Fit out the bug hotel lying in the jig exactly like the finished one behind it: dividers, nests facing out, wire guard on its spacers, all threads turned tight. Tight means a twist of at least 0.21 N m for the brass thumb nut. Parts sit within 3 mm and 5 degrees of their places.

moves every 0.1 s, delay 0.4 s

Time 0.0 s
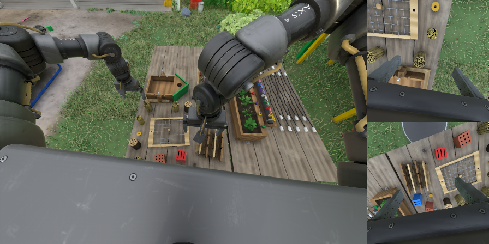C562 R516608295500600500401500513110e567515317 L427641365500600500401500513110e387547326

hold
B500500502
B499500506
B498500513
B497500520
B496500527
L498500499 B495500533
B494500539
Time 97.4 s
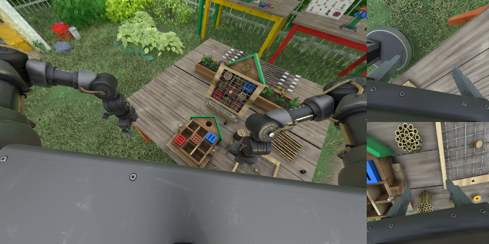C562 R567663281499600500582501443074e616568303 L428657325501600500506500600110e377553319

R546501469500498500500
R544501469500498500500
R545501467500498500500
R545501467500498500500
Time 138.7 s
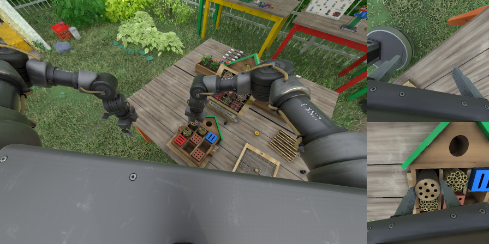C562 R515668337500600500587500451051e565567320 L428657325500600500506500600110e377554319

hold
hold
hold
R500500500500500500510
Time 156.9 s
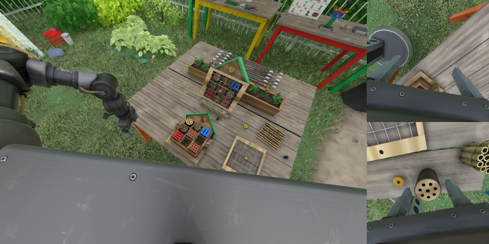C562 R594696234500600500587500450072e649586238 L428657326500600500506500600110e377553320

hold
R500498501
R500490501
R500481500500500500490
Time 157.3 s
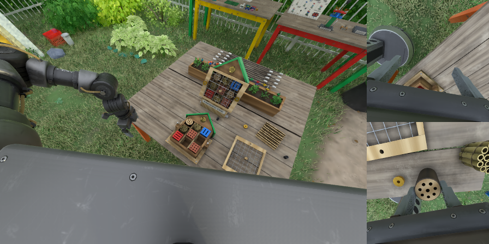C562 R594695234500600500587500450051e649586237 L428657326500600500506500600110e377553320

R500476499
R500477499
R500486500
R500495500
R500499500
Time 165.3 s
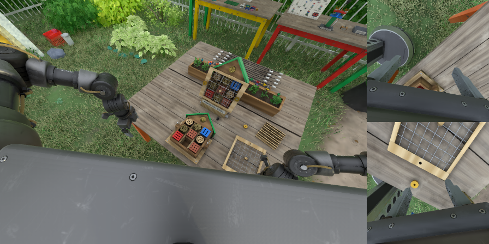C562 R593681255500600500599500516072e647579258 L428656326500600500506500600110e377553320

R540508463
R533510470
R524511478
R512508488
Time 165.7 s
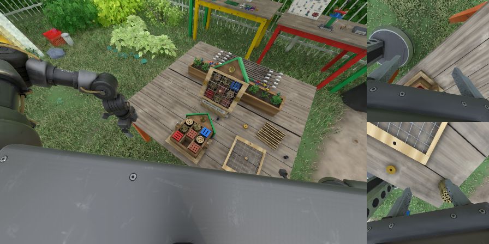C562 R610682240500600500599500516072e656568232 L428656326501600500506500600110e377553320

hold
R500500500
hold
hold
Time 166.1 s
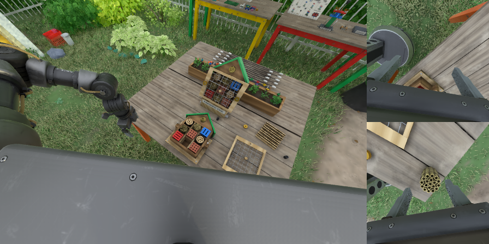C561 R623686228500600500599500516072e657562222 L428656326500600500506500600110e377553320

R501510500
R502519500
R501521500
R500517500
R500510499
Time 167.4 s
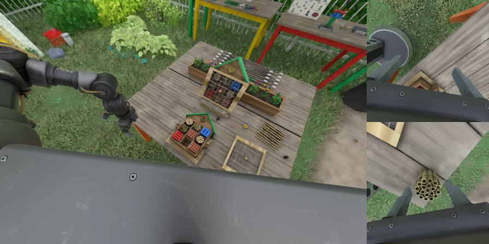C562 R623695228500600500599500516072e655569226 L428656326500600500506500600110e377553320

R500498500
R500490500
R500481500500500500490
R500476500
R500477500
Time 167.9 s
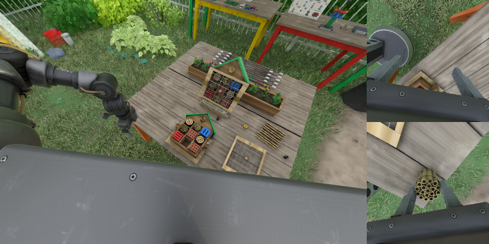C562 R623695228500600500599500516050e655569226 L428656326500600500506500600110e377553320

R500485500
hold
hold
R500500500
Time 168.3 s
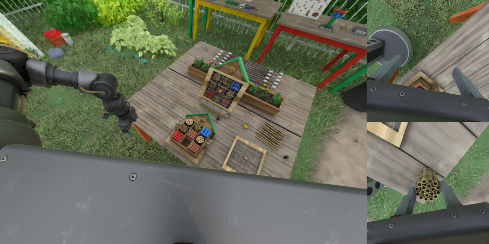C562 R623689227500600500599500516050e656564223 L428656326500600500506500600110e377553320

hold
hold
hold
R486498510500499500500
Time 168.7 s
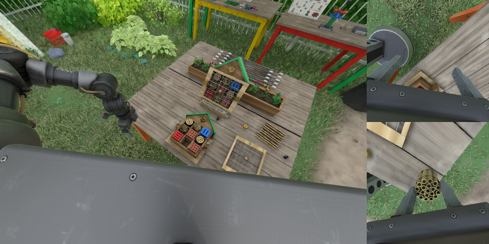C562 R623685228500600500599500516050e657560220 L428656326500600500506500600110e377553320

R472495521
R461493529500499500500
R456493532500499500500
R453493534500498500500
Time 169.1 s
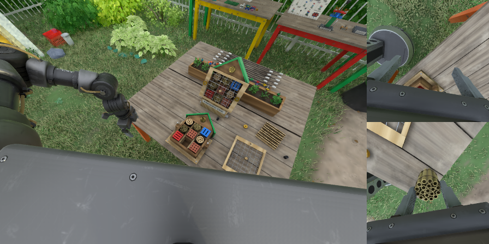C562 R623685228500600500599500516050e657560221 L428656326500600500506500600110e377553320

R452493534e489531550
R453493533500499500500e482532562
R454492533500499500500
R454492534500498500500
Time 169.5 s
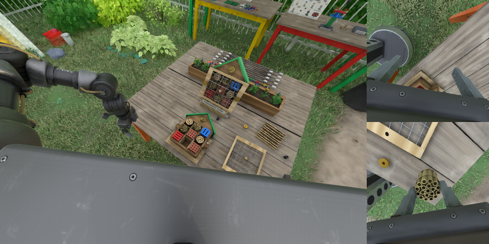C562 R607683240500600500598500518050e655570232 L428656326500600500506500600110e377553320

R454493534
R454493533499499499500
R455493532499499499500
R454492533
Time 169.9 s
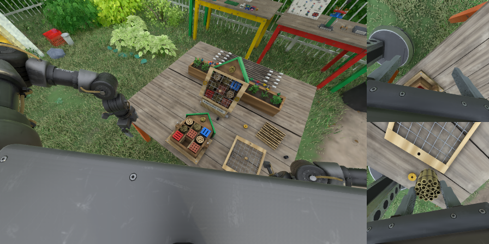C562 R589680252499600501598500520050e649580252 L428656326500600500506500600110e377553320

R454492533500499500500e439496555
R454493532500499500500e443492546
R453493533500499500500e446489539
R454492533500499500500e446480536
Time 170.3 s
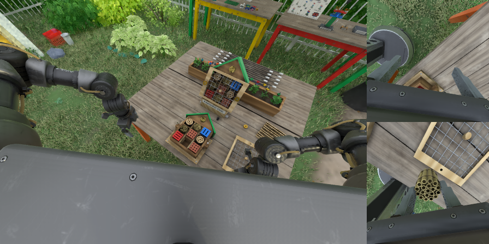C562 R568676268500600500597500522050e621588291 L428656325500600500506500600110e377553320

R454492533500499500500e449479530
R454492533500498500500e454484522
R453492533e458489516
R454492533e460489513
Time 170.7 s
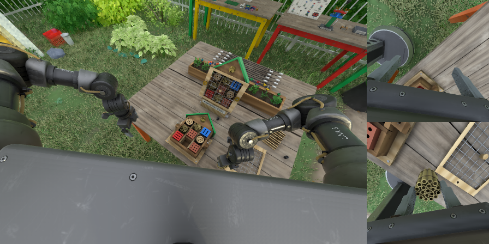C562 R552674280500600500597500524050e604585305 L428656326500600500506500600110e377553320

R454492533500499501500
R454493533500498501500
R455494532501498500500
R458502530
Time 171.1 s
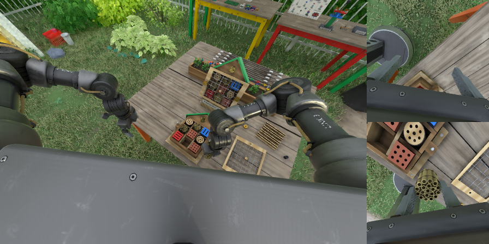C562 R533671294500600500597500526050e584578315 L428657325500600500506500600110e377553320

R463512526501499500500
R477520516
R490522508500499501500
R498516502
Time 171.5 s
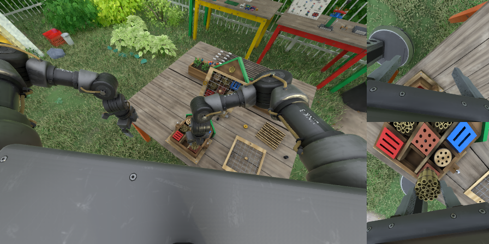C562 R513668307500600500596500528050e567574319 L428656325500600500506500600110e377553320

hold
R501502499
hold
hold
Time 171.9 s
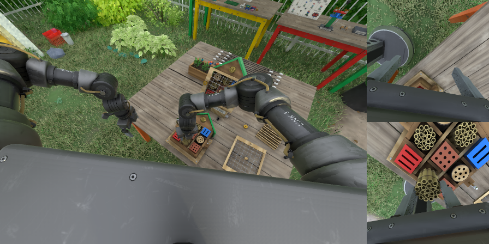C562 R503675315500600500596500529050e557579317 L428657325501600500506500600110e377553320

hold
R501499500
hold
hold
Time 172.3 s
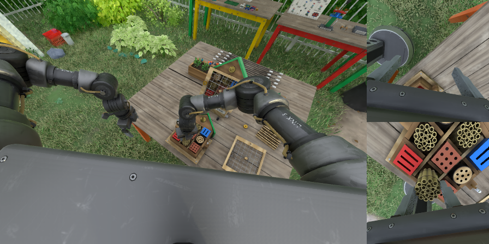C562 R502676315500600500596500529050e556579317 L428656326500600500506500600110e377553320

hold
R501499500
hold
hold
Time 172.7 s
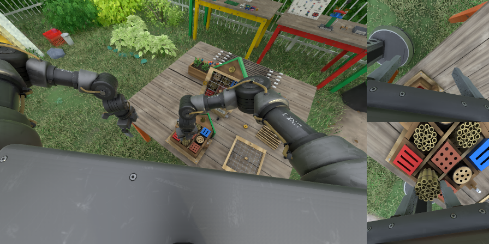C562 R503676315500600500596500529050e556579317 L428656326500600500506500600110e377553320

hold
R500501500
R500504500
R500513499
R500522499
R500528500
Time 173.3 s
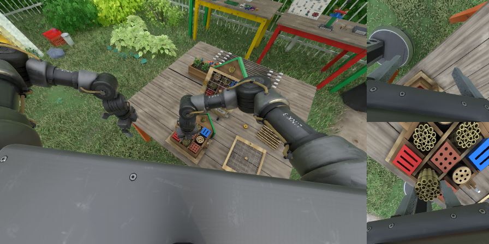C562 R503676315500600500596500529050e557579317 L428656326500600500506500600110e377553320

R500529500
R500525500
R499520500
R500512500
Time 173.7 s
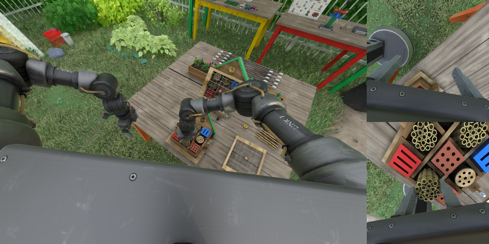C562 R503683315500600499596500529050e556582316 L428657326500600500506500600110e377553320

hold
hold
hold
R500500499500500500510
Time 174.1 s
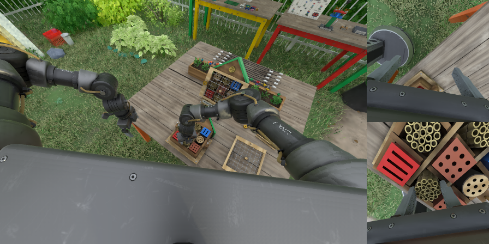C562 R503693315500600500596500529050e554590312 L428657326500600500506500600110e377553320

R500500499500500500506
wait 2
R501494501
R502485501501500500500
R508481508503501500500
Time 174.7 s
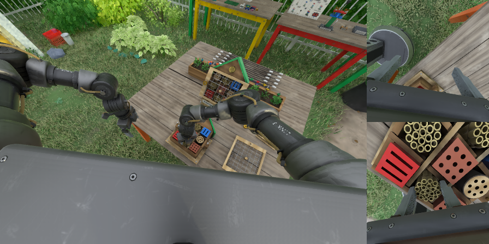C562 R503693315500600500596500529056e554590312 L428657326500600500506500600110e377553320

R519484519507502501500e521483509
R530489529509503501475
R537492535511503501500
R540494538512503502500
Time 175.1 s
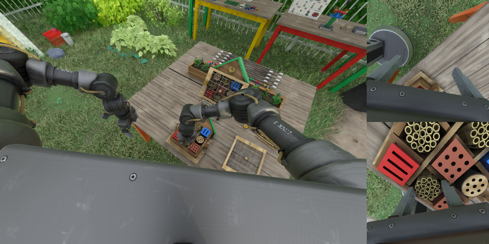C562 R503689315500600501596500529056e556587314 L428657325501600500506500600110e377553320

R541496538512503502500
R540497537512503502500
R541497536512503502500
R543496534512504502500
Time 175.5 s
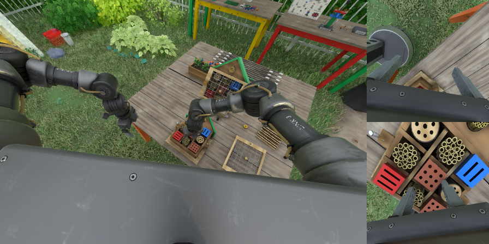C562 R514685326499599512597498525054e566582316 L428657326501600500506500600110e377553320

R544496531512504502500
R546496526512503503500
R547496518511502503500
R546503513511503503500e544507477
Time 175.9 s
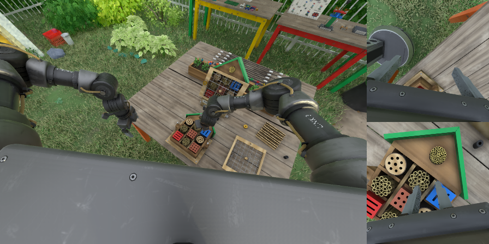C562 R533683343497595531598497520031e587579314 L428657326501600500506500600110e377553320

R541514511511503503500e536518474
R534526513511503503500e524530473
R527535517512502503500e509535477
R520535518511502502500e498535482
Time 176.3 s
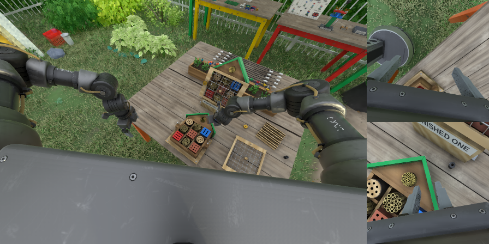C562 R552682353495589546599497515031e604578307 L428657325501600500506500600110e377553320

R511526514508501502500e494530485
R504515508505501502500e496521489
R501507503e498511494
R499502500
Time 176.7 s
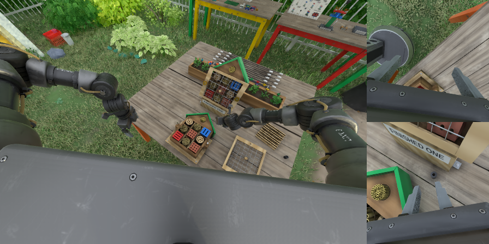C561 R564691358495581558599499511031e610587300 L428656326500600500506500600110e377553320

hold
hold
hold
hold
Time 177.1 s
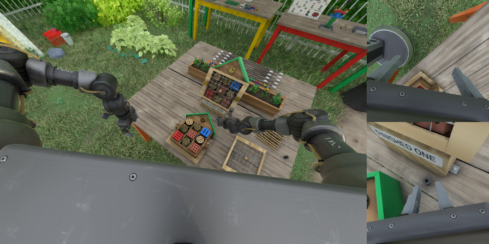C562 R568699362494576564600500509031e609596295 L428656325500600500506500600110e377553320

R499501500
hold
R499501500
hold
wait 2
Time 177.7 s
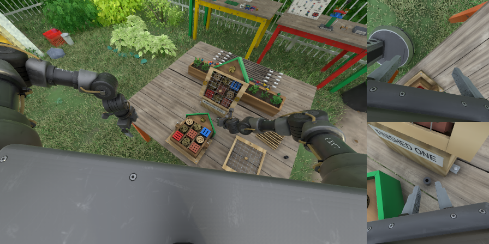C562 R568699362494576564600500509031e608596295 L428656326500600500506500600110e377553320

R499509507
R498518514
R497522517
R497518515
R498511509
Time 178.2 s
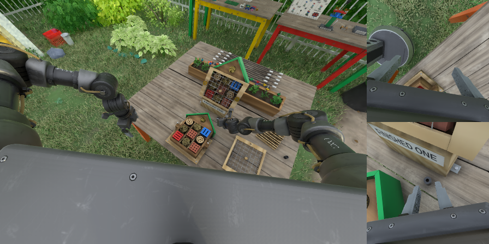C562 R568699362494576564600500509031e608597295 L428656326500600500506500600110e377553320

hold
hold
R500499499500500500482
R500500500
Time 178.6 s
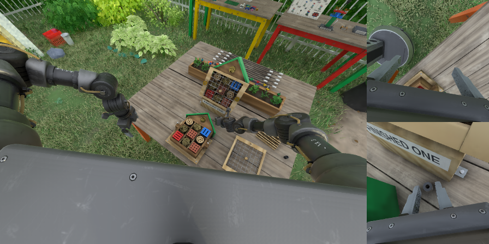C562 R567707368494576564600500510031e599603296 L428656325500600500506500600110e377553320

hold
R500500500
hold
hold
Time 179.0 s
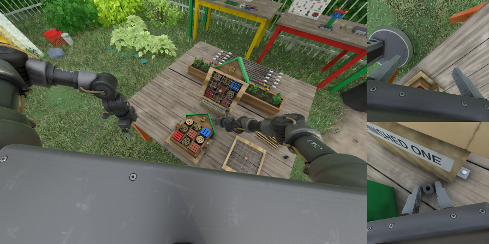C561 R567708369494576564600500509031e598604296 L428656326500600500506500600110e377553320

hold
R500500500500500500490
hold
hold
hold
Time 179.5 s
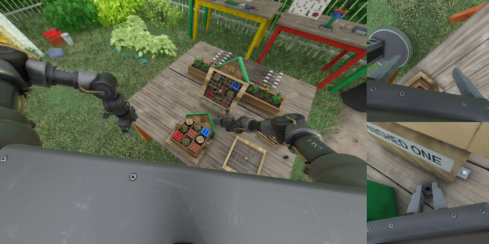C562 R567708369494576564600500509018e598604296 L428656326500600500506500600110e377553320

hold
R500498498
R501490492
R502481485
R503476481
R502478481
R502486488
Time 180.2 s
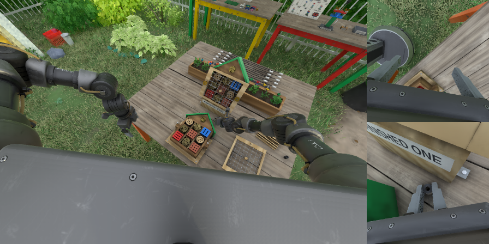C562 R567706368494576564600500509018e600602296 L428656325500600500506500600110e377553320

hold
R499499500
hold
hold
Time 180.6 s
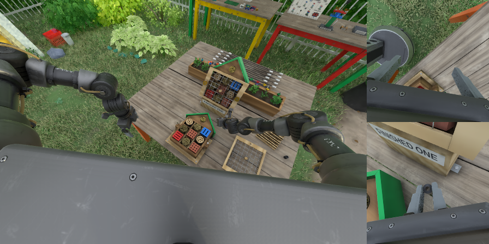C561 R567698361494576564600500509018e609596295 L428656326500600500506500600110e377553320

R495484499499497499500
R487469498499494499500
R472463496499492500500
R458469493499491500500e496481514
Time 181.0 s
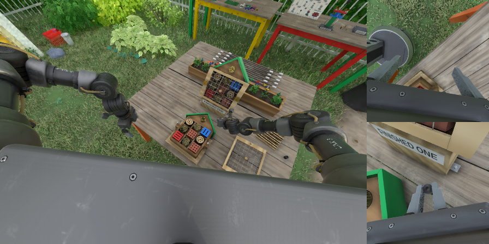C562 R567698361494576564600500509018e610596294 L428656325500600500506500600110e377553320

R449476492499491500500
R444484491499491500500
R442490490499490500500
R442492490500490500500
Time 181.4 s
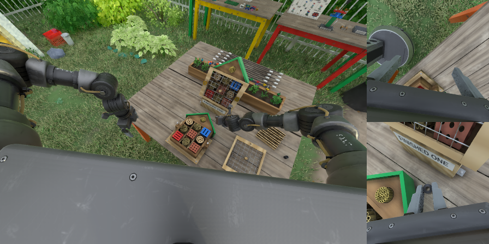C561 R557685359488577562598500520018e612588298 L428656326500600500506500600110e377553320

R443494490500491500500
R442495490500491500500e464503514
R442494491500490501500
R442494491500490501500
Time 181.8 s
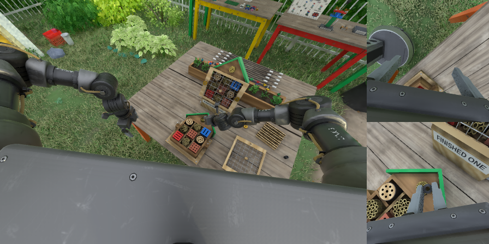C562 R537680356481578560595500531018e605587303 L428656325500600500506500600110e377553320

R442496490501491500500
R443498490501491500500
R454503492501492500500
R466506494501494501500
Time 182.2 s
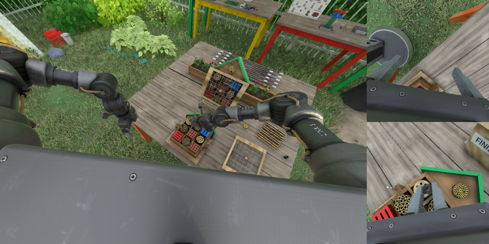C562 R513678352472578557590500544018e590589309 L428656326500600500506500600110e377553320

R482505496
R493502498
hold
hold
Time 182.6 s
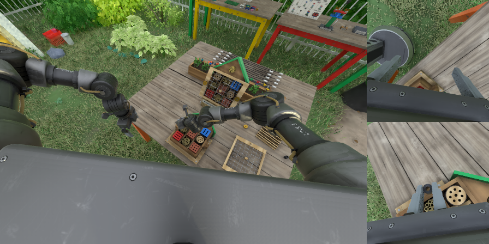C562 R491678348466577554584499554018e575591311 L428656326500600500506500600110e377553320

hold
hold
R500501500
R500502500
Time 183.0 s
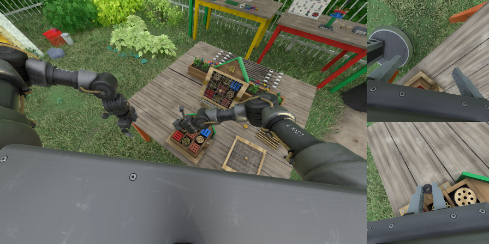C562 R488679348464576554583500556018e570593311 L428656326500600500506500600110e377553320

R500505499
R500509499
R500516500
R500522500
R500522500
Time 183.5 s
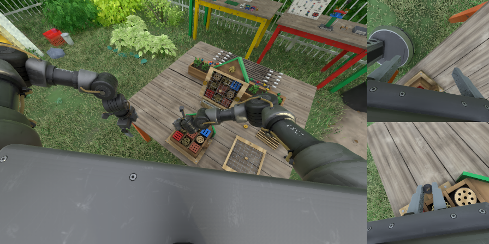C562 R488679348464576554583500555018e570593310 L428656326500600500506500600110e377553320

R501519500
R500511500
hold
hold
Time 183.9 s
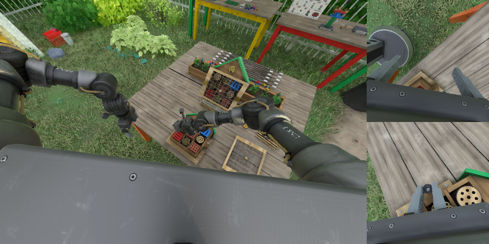C562 R488685348464576554583500556018e568597309 L428656326500600500506500600110e377553320

hold
R500501500500500499512
hold
hold
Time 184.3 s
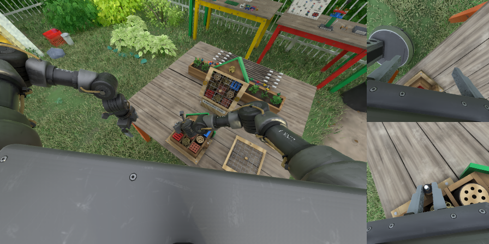C562 R488690348464576554583500555018e567600307 L428656326500600500506500600110e377553320

hold
R500497500
R501483500
R502467499499500500508e512479512
R505455498498500499500e516472515
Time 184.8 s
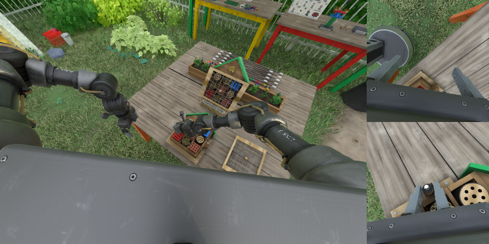C562 R488691348465576554583499555030e566600307 L428656326500600500506500600110e377553320

R510454496497500498500e519471513
R524467490496500497500
R538483484495500497500
R548497480495500497500
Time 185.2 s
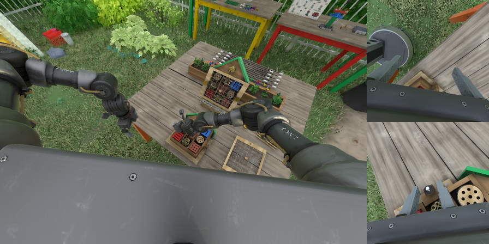C562 R488684348465577554583499555038e569596309 L428656326501600500506500600110e377553320

R552505478495500497500
R553509478495500497500
R552509478495500497500
R551509478495500497500
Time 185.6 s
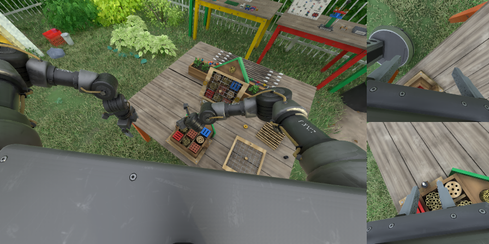C562 R497671344467580550583499555038e580587312 L428657325501600500506500600110e378553320

R552509478495500496500e539492485
R552509478495500496500e538491483
R552509478495500497500e538491480
R552509478495500497500e538492477
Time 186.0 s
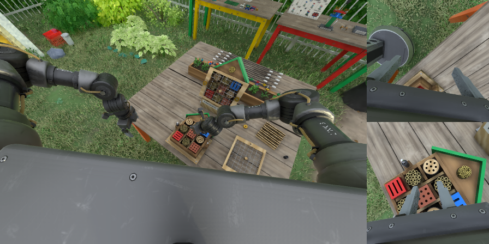C562 R518673335471585544583500556038e597585308 L428657326500600500506500600110e377553320

R552509479496500497500e536492475
R553509480495500497500
R553509481495500497500e535494468
R552508482495500497500e534498464
